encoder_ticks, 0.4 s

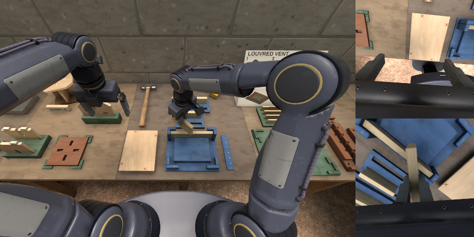R joints -26 37 6 95 -24 61 0, 442 -19 155, 0 0 -100, -70 72 0, 14. L joints -10 4 1 101 -20 80 15, 381 232 286, 0 0 -100, 0 -100 0, 110. Torso joints 515. Base. Head 0 53. Camera 46 1 701, 60 0 -80, 0 -100 0
1755,2472,2112,3124,1776,2743,2052,14,1935,2093,2061,3194,1821,2957,2223,110,515,0,0,2048,2047,2654

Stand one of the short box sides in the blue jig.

1683,2454,2073,3172,1809,2718,2280,0,1935,2093,2061,3195,1821,2957,2223,110,516,0,0,2048,2048,2654
